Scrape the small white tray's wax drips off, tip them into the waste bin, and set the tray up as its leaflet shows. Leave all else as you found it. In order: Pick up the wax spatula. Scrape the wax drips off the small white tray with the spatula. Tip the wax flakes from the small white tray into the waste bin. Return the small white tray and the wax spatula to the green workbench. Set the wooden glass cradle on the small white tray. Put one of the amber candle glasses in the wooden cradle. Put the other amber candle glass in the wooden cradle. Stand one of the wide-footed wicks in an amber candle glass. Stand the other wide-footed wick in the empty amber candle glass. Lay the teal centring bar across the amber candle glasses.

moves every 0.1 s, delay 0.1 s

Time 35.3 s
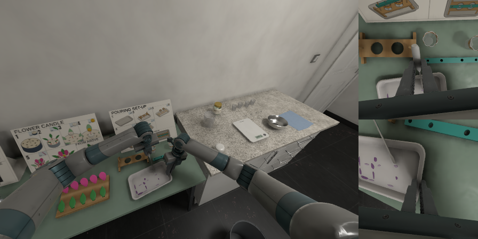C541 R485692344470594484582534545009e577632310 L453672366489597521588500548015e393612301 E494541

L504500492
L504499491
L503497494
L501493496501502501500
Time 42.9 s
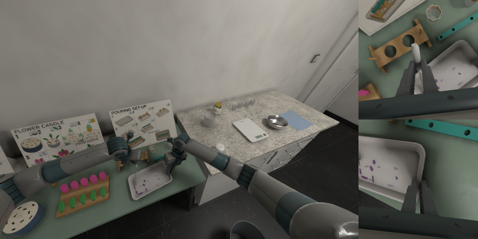C541 R485692344470594484582534545009e577632310 L439672350501595530600500497015e367605283 E494541

L500496493501500500500
L502493495
L509493492501500500500
L516496489
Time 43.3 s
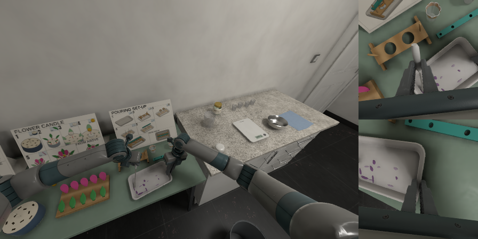C541 R485692344470594484582534545009e577632310 L439671348501595531600500497015e367604282 E494541

L515501490
L508505493
L503505494
L501502491
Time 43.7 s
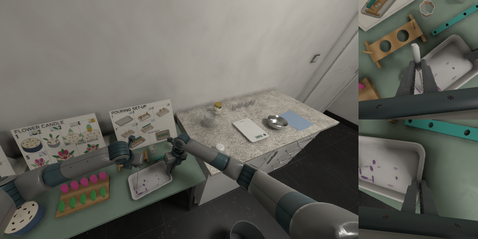C541 R485692344470594484582534545009e577632310 L443672345501595531600500497015e368607282 E494541

L500500489
L500499488
L501496492501500500500
L501493496501499500500
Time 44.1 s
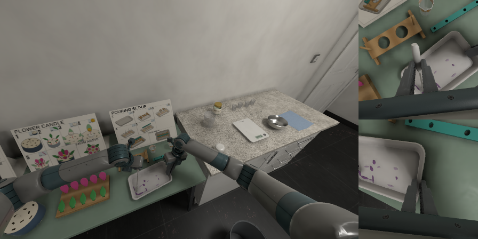C541 R485692344470594484582534545009e577632310 L443672342501595531600500497015e368607280 E494541

L500493499501493500500
L498496501501486500500
L498498502500481500500
L498499502500480501500e512508508
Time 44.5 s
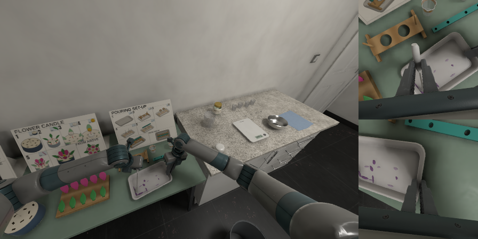C541 R485692344470594484582534545009e577632310 L443671341498595532600499508015e369609281 E494541

L499502501500486501500
L500505499
L501505496
L502502493
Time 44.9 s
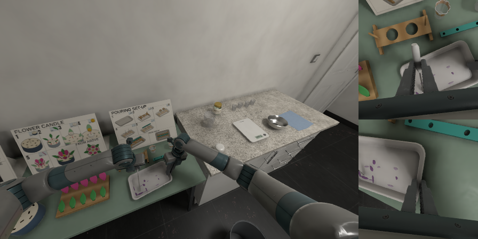C541 R485692344470594484582534545009e577632310 L442672342492595531597500523015e372611282 E494541

L503500490
L503499490
L502496493501500500500
L501493496
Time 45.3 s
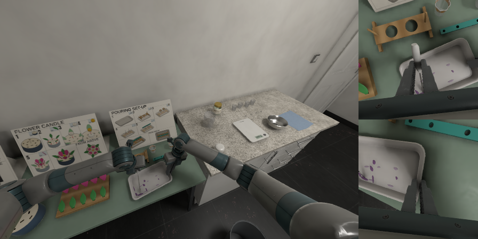C541 R485692344470594484582534545009e577632310 L443672339493595531597500523015e371612281 E494541

hold
L501496499
hold
hold
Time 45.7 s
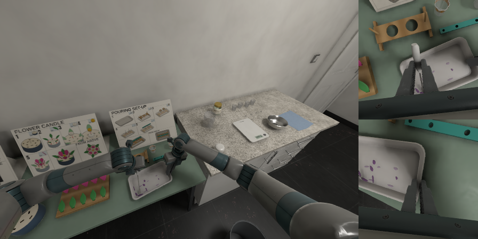C541 R485692344470594484582534545009e577632310 L443671339492594532597500523015e371611281 E494541

hold
L504500506499493500500
L508502512497485499500
L511503515495480498500
L511504515495479498500
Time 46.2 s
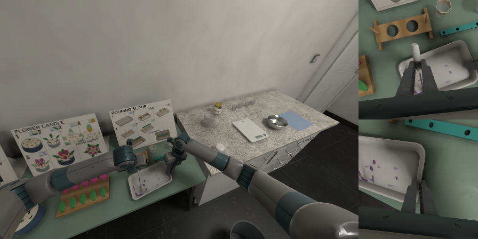C541 R485692345470594484583534545009e577632310 L444672342490595529594500534015e377614285 E494541

L511504514495479498500
L511504512496479498500e525508516
L511504510496479497500
L510504509496480497500
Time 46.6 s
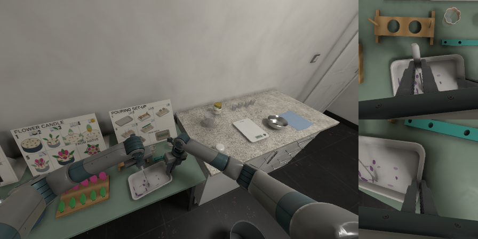C541 R485692344470594484582534545009e577632310 L448673347487597519582500557015e385617290 E494541

L507505506497487498500
L505506502499494499500
L503505498
L504502495
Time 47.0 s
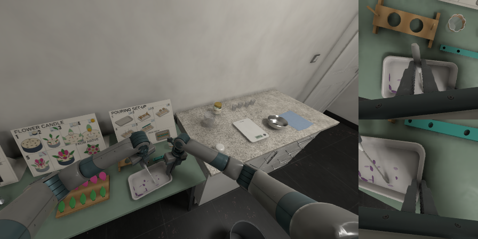C541 R485692344470594484582534545009e577632309 L450676349486598514573500569015e389619292 E494541

L506500493
L506499493
L505496495
L500493496501499501500
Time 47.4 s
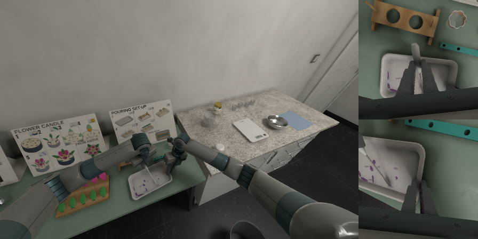C541 R485692344470594484582534545009e577632310 L452676347487598515573500569015e390620291 E494541

L486493491501495501500
L471496484501490500500
L460498479500487500500e471497477
L457499477500486500500e469495475
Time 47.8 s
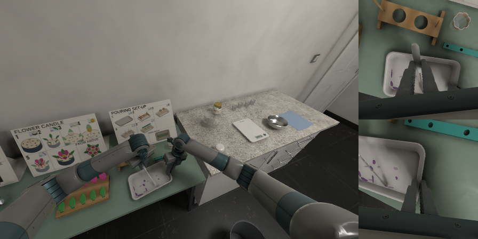C541 R485692344470594484582534545009e577632309 L446674343485598514567499574015e384620286 E494541

L458499477500486500500
L462500477499487500500
L474502484499491500500
L488505491
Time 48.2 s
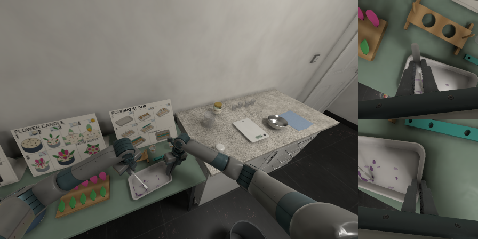C541 R485692344470594484582534545009e577632310 L431674336483598512554499584015e374618277 E494541

L500505496
L506503496
L509500495
L508498494
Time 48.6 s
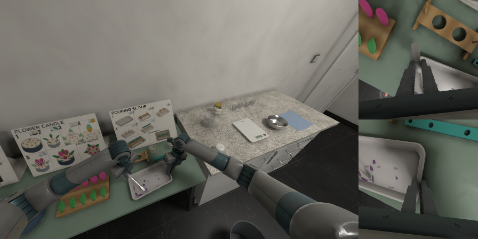C541 R485692344470594484582534545009e577632310 L430676334483598511552500585015e375619276 E494541

L506493495501500501500
L503488497e499492509
L501488499e498490510
Le498492507
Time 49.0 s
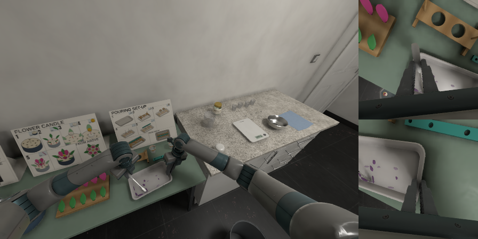C541 R485692344470594484582534545009e577632310 L432674333482598512553499585015e374618278 E494541

hold
hold
R501488499 L501488499e497490508
R502476499 L501475499e493478516
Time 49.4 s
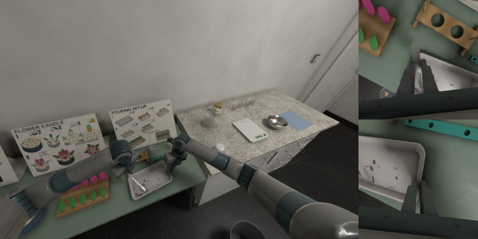C541 R485692344470594484582534545009e577632310 L432673333482598511552500585015e374616279 E494541

R507461497500496501500 L501456499e488461525
R514456494500491501500 L501444499e486447531
R528461489499486500500 L501436499e487437534
R540472485499482500500 L501434499e488431533
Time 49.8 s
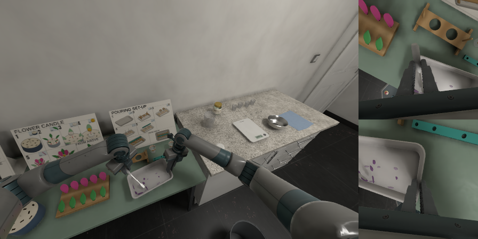C541 R487681344470594483580534549009e580629313 L432660333482598512553499585015e370605285 E494541

R548482482499479500500 L501433498e489427529
R552488480499478501500 L501432498e492423525
R553491480499478500500 L501432498e495422520
R553492480500478500500 L501432498e495420514
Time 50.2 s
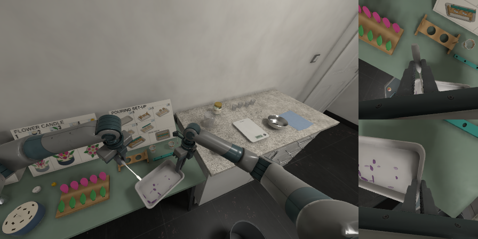C541 R502673338476594476567534566009e592624313 L432637333482598512553499585015e366580295 E494541

R553493481500478500500 L501433498e498418510
R553494481499478500500 L501433498e500419503
R553494481499478500500 L501433499e502429499
R553494481499478500500 L501433499e505436496
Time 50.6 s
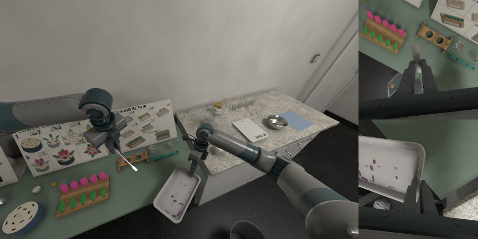C541 R521671332483594471546534582009e606619311 L432614333482598512553499585015e364551299 E494541

R552494481500478500500 L501433499e506443494
R552494482500478500500 L501435498e507444491
R552494482499478500500e537471493 L501445498e506455491
R551494482499479500500e536468493 L500458498
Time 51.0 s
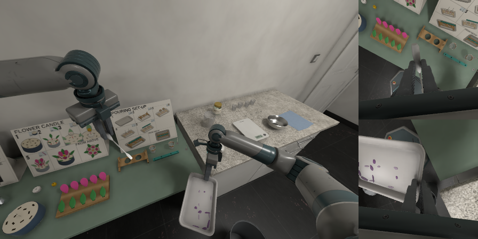C541 R542669325492594467519534592009e623611306 L432587333482598512552499585015e365525295 E494541

R544495485499483500500 L500476499
R533496488499487500500 L499488500
R519497493499492500500 L499497499
hold
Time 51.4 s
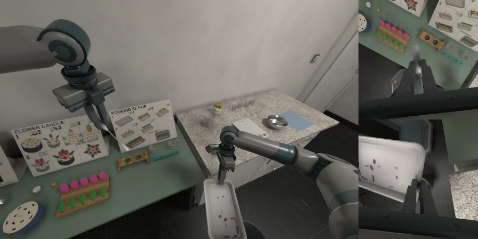C541 R556668321499594466499534594009e632603303 L432579333482598511552500585015e366521294 E494541

R502499498500499499500
hold
hold
B500500499
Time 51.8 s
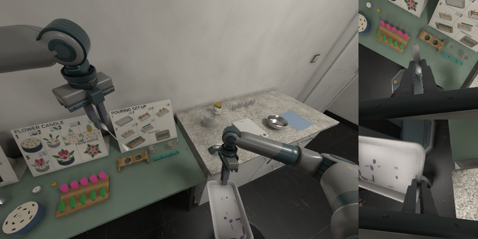C541 R558667320501594466498534594009e632603303 L432579333482598511552500585015e366521294 E494541

B500502492
B501506478
B503511462
B504514448
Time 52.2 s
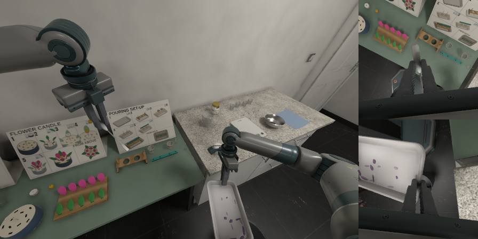C541 R557667320501594466498534594009e632603301 L432579333482598512552500585015e366521297 E494541

B504517439
B504519433
B505519430
B505518432
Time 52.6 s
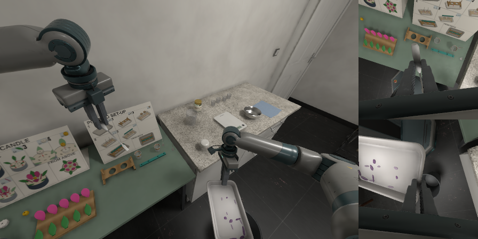C541 R558667320501594466498534594009e633603299 L432579333482598511552500585015e367521298 E494541

B504516439
B503513449
B502510462
B501506478
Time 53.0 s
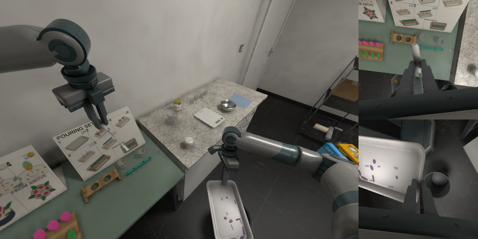C541 R558667320500594466498534594009e633603301 L432579333482598511552500585015e366521296 E494541

hold
hold
hold
hold
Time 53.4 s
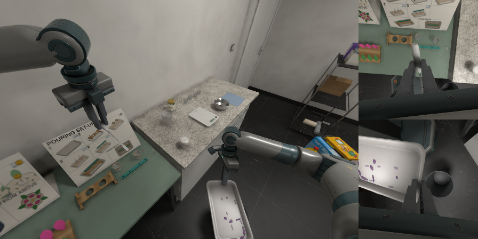C541 R558667320501594466498534594009e632603303 L432579333482598511552500585015e366521294 E494541

hold
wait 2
R500500499 L500501498
R500504499e499505501 L500504498e501506501
R500509499e499511501 L500509499e501511501
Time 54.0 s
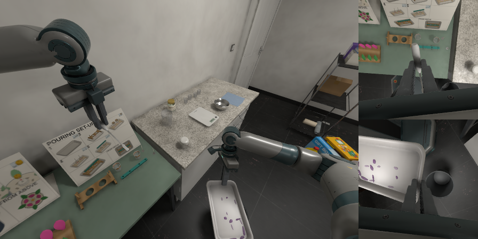C541 R558668320501594466498534594009e632604303 L432579333482598511552500585015e366522294 E494541

R500514499e499516501 L500514499e501517501
R500518499e499520501 L500518499e501521501
R500522499e499524501 L500523499e500524501
R500527499e498527501 L500527498e500528501
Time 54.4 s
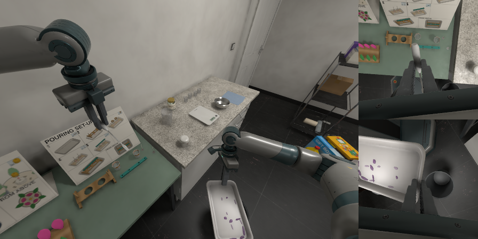C541 R558668320501594466498534594009e632604303 L432579333482598511552500585015e366523294 E494541

R500531499e498529500 L499531498e500530502
R500529499e498527500 L500529498e500529502
R500526499e498525501 L500526499e500527501
R500523499e499524501 L500523499e501526501
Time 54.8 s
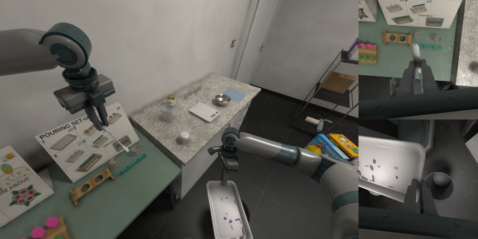C541 R558669320501594466498534594009e632605302 L432581333482598511552500585015e366523295 E494541

R500523499e499525501 L500524499e500526501
R500522499e499525501 L500523499e500525501
R500522499e499524502 L500522499e501525501
R499523499e499525502 L500523499e501526501
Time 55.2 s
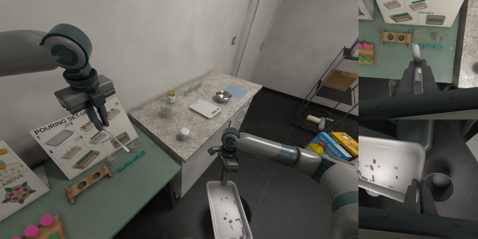C541 R558669320501594466498534594009e632605302 L432581333482598511552500585015e366523295 E494541

R499525499e499526501 L500525498e500527501
R500525499e498526501 L499525498e500526501
R500524499e499525501 L499524498e500525501
R500522499e499524501 L500523499e501525501
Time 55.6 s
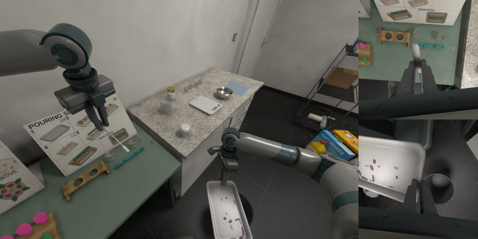C541 R558669320501594466498534594009e632605302 L432581333482598511552500585015e365523295 E494541

R500522499e499524501 L500522499e501525501
R500522499e499524501 L500522499e501524501
R500523499e499525501 L500524499e500525501
R500523499e499525501 L500524499e501525501
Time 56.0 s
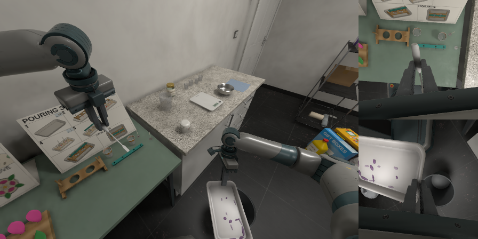C541 R558669320501594466498534594009e632604302 L432581333482598511552500585015e366522295 E494541

R500524499e499525501 L500524499e501526501
R500523499e499525501 L500522499e501525501
R500523499e499525501 L500523498e500526501
R500523499e499525501 L500523498e500526501
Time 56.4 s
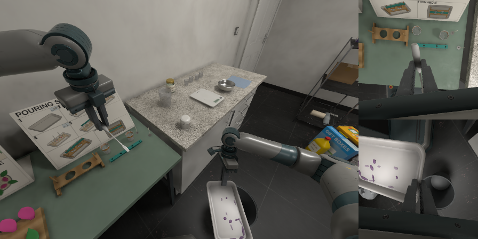C541 R558669320501594466498534594009e632604302 L432581333482598511552500585015e366522295 E494541

R500524499e499525501 L500525498e500526501
R500523499e499525501 L500524499e501525501
R500523499e499525501 L500523499e501525501
R500523499e499525501 L500523499e501526501
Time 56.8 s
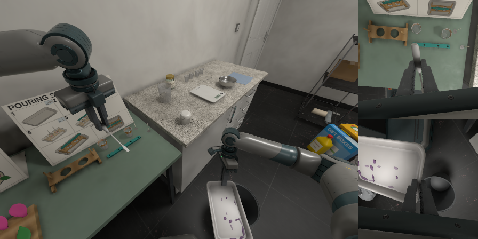C541 R558669320501594466498534594009e632604302 L432581333482598511552500585015e366522295 E494541

R500524499e499525501 L500524499e500526501
R499524499e499525501 L499524499e500526501
R499522499e499524502 L499522499e500524501
R500518499e499523502 L500518499e501522500
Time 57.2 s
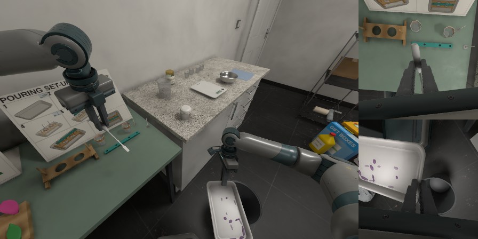C541 R558669320501594466498534594009e632605303 L432581333482598511552500585015e365523295 E494541

R500513499e500518502 L500513499e501518500
R500508499e500512502 L500508499e501512501
hold
L500501498
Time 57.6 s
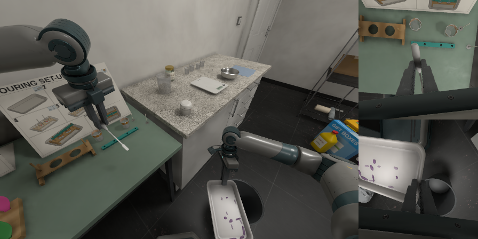C541 R558667320501594466498534594009e632603303 L432579333482598511552500585015e366521295 E494541

hold
hold
hold
R507505494504500500500
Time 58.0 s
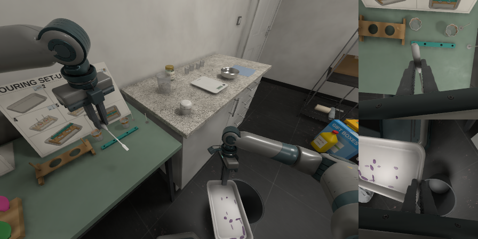C541 R558667320501594466498534594009e632603303 L432579333482598511552500585015e366521295 E494541

R514511487508500500500
R526519480514500500500
R535524478518500501500
R544528481521500501500
